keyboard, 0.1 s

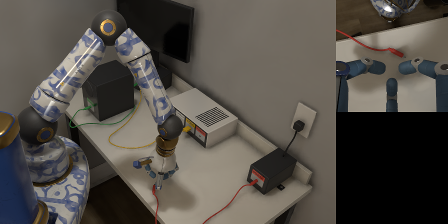R 9 932 834, -11 99 7, 6 -6 100, 23, tips 0 -19 133, 17 10 133, -17 10 133. Base. Camera 1000, 3 61 79, 100 -4 0

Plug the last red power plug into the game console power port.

> a3 f14 s2
